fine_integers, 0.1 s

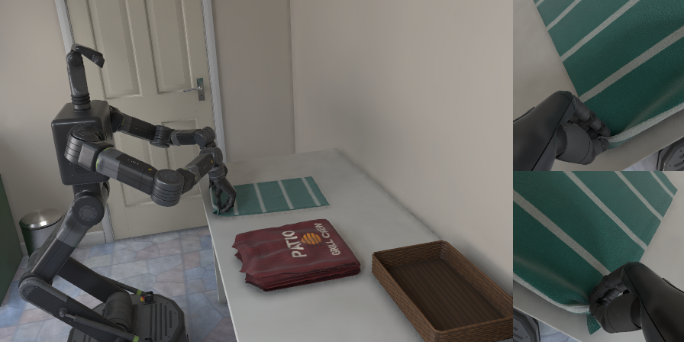R 466 -113 829, -41 -1 -91, 91 0 -41, 0, tips 17 47 122, 23 59 126, 4 54 124, -12 51 122, -28 53 109. L 465 123 828, -41 0 -91, -91 -1 41, 0, tips 14 -38 125, 23 -50 126, 3 -51 125, -13 -47 122, -28 -49 110. Base. Camera 348 -1819 1667, 15 91 -38, 98 -18 -7
46610,-11330,82859,-19857,-19976,4310,0,1710,4657,12194,2326,5889,12607,359,5434,12442,-1214,5066,12185,-2768,5268,10932,46495,12334,82824,19998,-19737,-4265,0,1381,-3766,12468,2315,-5041,12576,316,-5111,12526,-1262,-4730,12212,-2769,-4913,10959,0,0,0

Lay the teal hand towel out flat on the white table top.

46622,-11318,82946,-19887,-20027,4197,0,1893,6919,10990,2016,4010,11814,403,4770,12109,-1216,5104,12109,-2759,5265,10932,46467,12344,82919,20035,-19782,-4169,0,1869,-7088,10860,1832,-3107,11659,450,-4226,12081,-1260,-4718,12207,-2748,-4997,10955,-11,1,0
